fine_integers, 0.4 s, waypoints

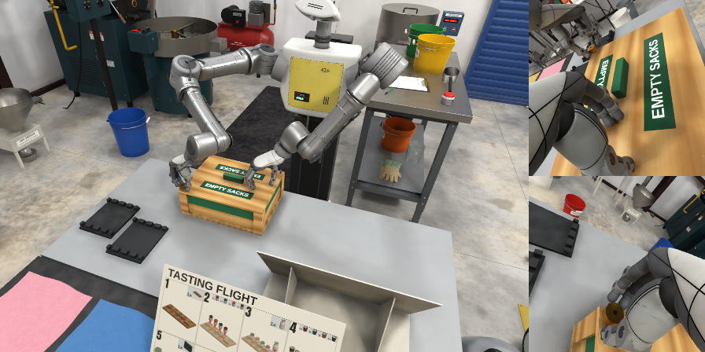R 670 -334 132, 0 0 -100, -37 -93 0, 30, tips 15 26 134, 25 73 136, 6 72 135, -11 46 61. L 547 -74 129, 1 -1 -100, -45 90 -1, 50, tips 13 -18 134, 25 -84 135, 7 -84 135, -11 -84 131. Base. Camera 1509 256 918, -76 -25 -60, -33 94 2
66965,-33372,13219,-30850,5908,-9,3039,1454,2600,13400,2498,7331,13565,605,7188,13526,-1077,4557,6093,54747,-7385,12903,-7179,30558,-189,4984,1322,-1806,13421,2524,-8404,13535,677,-8415,13520,-1121,-8446,13111,0,0,0

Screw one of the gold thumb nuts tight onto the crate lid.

66979,-33397,13190,-30853,5911,1,4390,1407,2115,13399,2599,8048,13568,697,8151,13537,-1073,4336,6984,54737,-7373,12579,-7152,30552,-292,4968,1319,-1806,13355,2529,-8429,13525,673,-8339,13525,-1131,-8363,13148,4,-13,-2
